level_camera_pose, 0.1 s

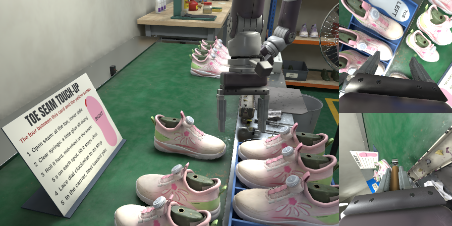R 270 385 1038, -71 60 -36, 54 80 27, 22. L 165 340 593, 1 95 -30, -100 0 -3, 82. Base. Camera 512, 0 46 89, 100 0 0
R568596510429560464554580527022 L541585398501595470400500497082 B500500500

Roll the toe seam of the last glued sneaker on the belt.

R568596510429560464553580527012 L535586408489596475408500538082
